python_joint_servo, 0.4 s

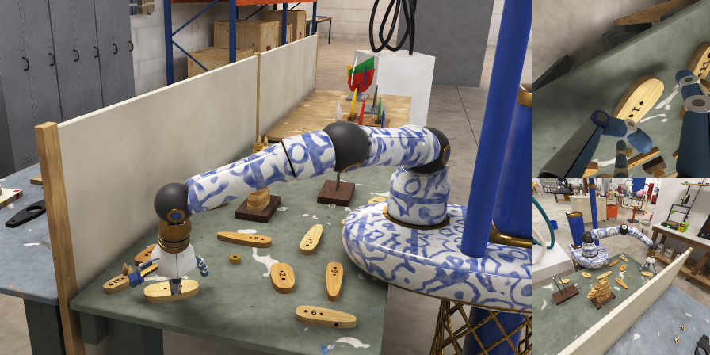R joints -67 73 -50 57 33 66 85, 536 374 26, 18 -25 -95, 55 -78 31, 119, tips 0 27 98, 76 44 144, -76 44 144. Torso joints 577. Base. Camera 105 1189 627, 26 -90 -35, -96 -29 3
arm.servo_j([-1.162, 1.281, -0.879, 0.999, 0.577, 1.154, 1.483])
arm.gripper.move(0.119)
arm.move_thumb(0.000, 0.027, 0.098)
arm.move_index(0.076, 0.044, 0.144)
arm.move_middle(-0.076, 0.044, 0.144)
torso.move(0.577)
base.move(0.000, 0.000, 0.000)

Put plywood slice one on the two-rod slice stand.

arm.servo_j([-1.155, 1.312, -0.864, 0.990, 0.583, 1.127, 1.491])
arm.gripper.move(0.120)
arm.move_thumb(0.000, 0.028, 0.100)
